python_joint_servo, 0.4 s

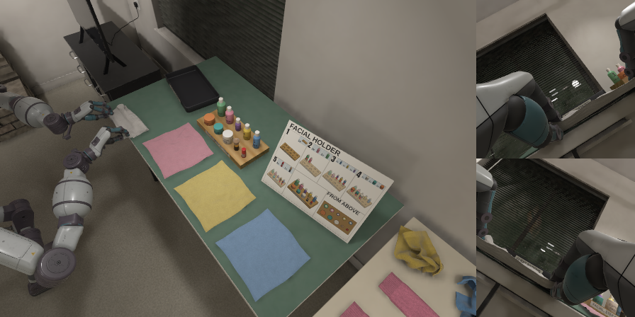R joints 74 47 -62 122 -37 -55 86, 781 -88 18, 83 14 -54, 53 10 84, 0, tips 17 52 153, 28 62 155, 5 64 154. L joints 81 50 -71 122 -37 -57 92, 783 99 18, 83 -14 -54, -53 10 -84, 0, tips 20 -49 154, 29 -64 155, 5 -62 155. Torso joints 280. Base. Camera 664 -1179 1054, 36 48 -80, 79 -61 -1
right.servo_j([1.286, 0.818, -1.087, 2.135, -0.647, -0.957, 1.502])
right.gripper.move(0.000)
right.move_thumb(0.017, 0.052, 0.153)
right.move_index(0.028, 0.062, 0.155)
right.move_middle(0.005, 0.064, 0.154)
left.servo_j([1.417, 0.877, -1.241, 2.133, -0.650, -1.002, 1.610])
left.gripper.move(0.000)
left.move_thumb(0.020, -0.049, 0.154)
left.move_index(0.029, -0.064, 0.155)
left.move_middle(0.005, -0.062, 0.155)
torso.move(0.280)
base.move(0.000, 0.000, 0.000)

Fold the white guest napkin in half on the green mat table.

right.servo_j([1.489, 0.844, -1.089, 2.213, -0.220, -1.071, 1.297])
right.move_thumb(0.024, 0.076, 0.144)
right.move_index(0.029, 0.045, 0.147)
right.move_middle(0.006, 0.057, 0.151)
left.servo_j([1.610, 0.902, -1.228, 2.211, -0.225, -1.069, 1.411])
left.move_thumb(0.023, -0.073, 0.145)
left.move_index(0.029, -0.045, 0.147)
left.move_middle(0.006, -0.056, 0.151)
